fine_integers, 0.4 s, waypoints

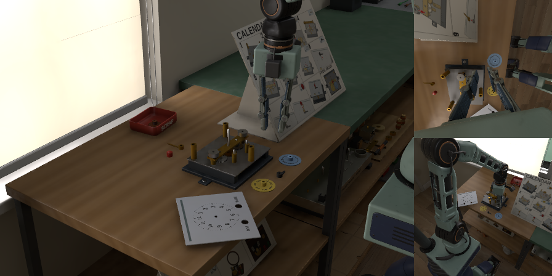R 409 -45 99, 1 0 -100, -96 -28 -1, 28. Base. Camera -144 1004 671, 51 -72 -46, -82 -58 0
40942,-4525,9947,-25152,18780,-126,2813,0,0,0

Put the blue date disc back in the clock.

38907,-5255,9260,-30616,7105,-89,2813,5,-12,0
